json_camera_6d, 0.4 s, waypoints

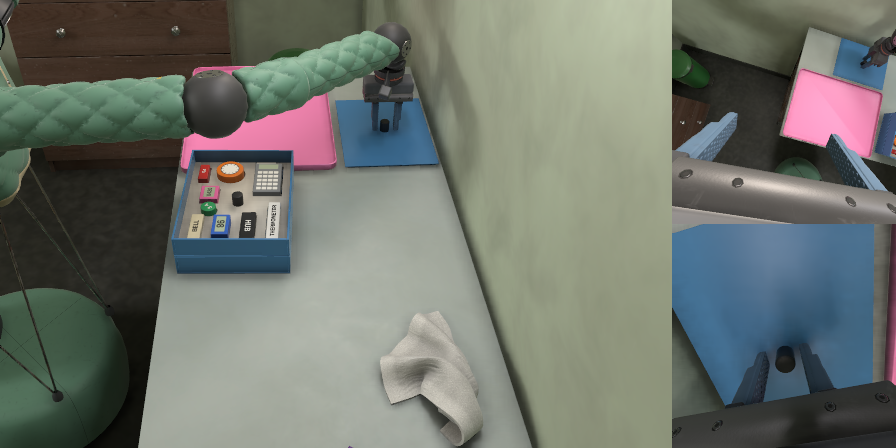R 117 -236 1736, -2 76 64, -100 3 -7, 38. L -337 -798 1689, 41 65 63, 14 64 -75, 110. Base. Camera 966, 2 -76 -65
{"right": {"position": [0.117, -0.236, 1.736], "rotation": [0.076, 0.644, -0.762, -0.997, 0.034, -0.070], "gripper": 0.038}, "left": {"position": [-0.337, -0.798, 1.689], "rotation": [0.900, -0.399, -0.175, 0.139, 0.643, -0.753], "gripper": 0.110}, "base": [0.000, 0.000, 0.000]}

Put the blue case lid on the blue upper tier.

{"right": {"position": [0.116, -0.236, 1.736], "rotation": [0.075, 0.643, -0.762, -0.997, 0.034, -0.070], "gripper": 0.000}, "left": {"position": [-0.338, -0.798, 1.689], "rotation": [0.900, -0.399, -0.174, 0.139, 0.643, -0.753], "gripper": 0.110}, "base": [0.000, 0.000, 0.000]}
